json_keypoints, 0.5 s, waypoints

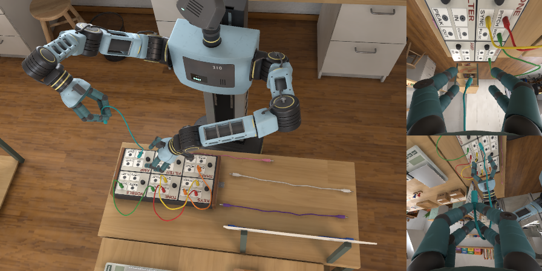R 500 -207 472, 15 66 -74, -97 22 0, 1, tips 19 -8 131, 19 10 131, -19 6 130, -19 -5 131. L 481 -113 191, 10 -67 -74, 99 14 0, 56, tips 19 36 131, 19 -36 131, -19 -36 131, -19 35 131. Base. Camera 965 296 1383, -45 -19 -87, -26 96 -8
{"right": {"points": [482.4, -285.3, 560.7, 510.5, -209.0, 471.7, 489.6, -204.2, 471.8], "thumb": [18.5, -8.0, 131.1], "index": [18.6, 9.7, 131.2], "middle": [-18.6, 6.4, 130.3], "ring": [-18.6, -5.0, 130.5]}, "left": {"points": [469.5, -32.7, 280.2, 519.0, -107.3, 191.6, 443.6, -118.1, 191.3], "thumb": [18.7, 36.1, 131.2], "index": [18.6, -36.3, 131.4], "middle": [-18.6, -36.0, 130.8], "ring": [-18.6, 35.4, 131.0]}, "base": [0.0, 0.0, 0.000]}

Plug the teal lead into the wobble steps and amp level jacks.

{"right": {"points": [482.3, -284.3, 561.0, 509.6, -207.9, 472.0, 490.1, -203.4, 472.1], "thumb": [18.5, 0.8, 127.3], "index": [18.6, -3.6, 125.2], "middle": [-18.6, -4.1, 125.1], "ring": [-18.6, 6.3, 125.0]}, "left": {"points": [418.7, -30.0, 268.0, 481.5, -116.5, 207.3, 431.3, -133.9, 203.5], "thumb": [18.7, 23.5, 131.0], "index": [18.6, -24.6, 131.2], "middle": [-18.6, -25.4, 130.9], "ring": [-18.6, 23.7, 131.1]}}
